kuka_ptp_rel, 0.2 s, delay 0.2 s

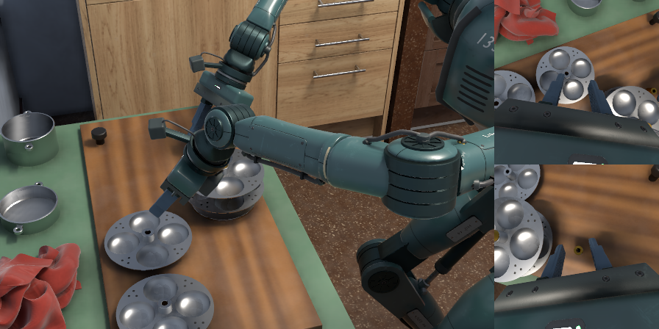R joints 108 35 -125 98 -99 33 35, 572 -110 846, 47 33 -82, 58 -82 0, 44. L joints 100 31 -108 82 -98 48 32, 640 113 885, 52 -24 -82, -42 -91 0, 44. Torso joints 297. Base. Camera 581 986 1611, -7 -79 -60, -100 9 0

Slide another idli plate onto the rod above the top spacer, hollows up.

R: PTP_REL {A1 -0.06, A2 -0.01, A3 -0.01, A4 -0.04, A5 -0.03, A6 -0.04, A7 0.00}
L: PTP_REL {A1 -1.15, A2 -0.90, A3 -0.13, A4 -2.11, A5 0.44, A6 -0.89, A7 -1.24}
